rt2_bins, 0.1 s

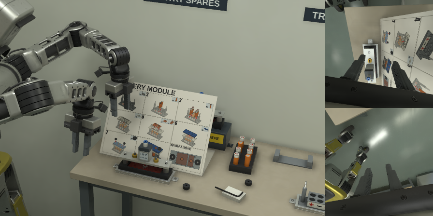R 348 27 196, -5 -17 -98, 95 -30 0, 32. L 415 285 223, 1 0 -100, 41 91 0, 60. Base. Camera 842 -1295 1078, -15 88 -46, 98 18 3

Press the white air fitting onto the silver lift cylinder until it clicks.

0 128 128 128 128 128 128 182 121 132 130 128 128 128 117 128 128 128
